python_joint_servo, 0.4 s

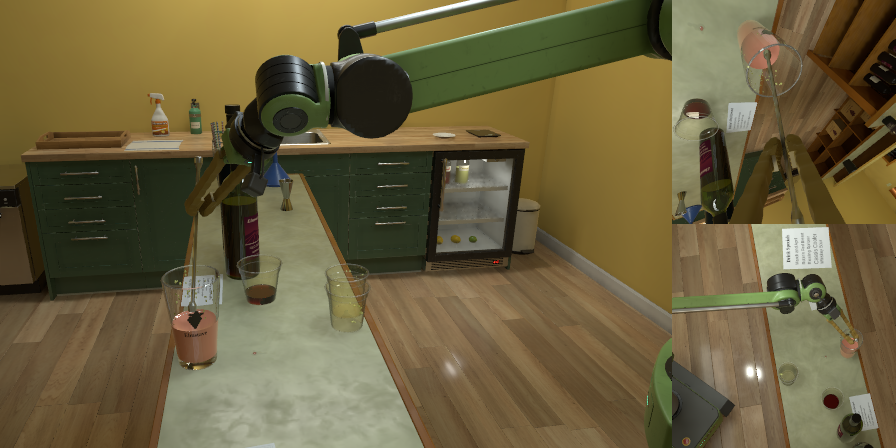R joints -45 28 102 -37 60 -103, 789 551 254, 71 -2 -70, 27 93 25, 4. Torso joints 341. Camera 160 1094 515, 53 -78 -34, -82 -57 1
arm.servo_j([-0.787, 0.487, 1.783, -0.651, 1.050, -1.792])
arm.gripper.move(0.004)
torso.move(0.341)

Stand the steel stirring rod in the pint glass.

arm.servo_j([-0.794, 0.532, 1.900, -0.646, 1.060, -1.789])
arm.gripper.move(0.000)
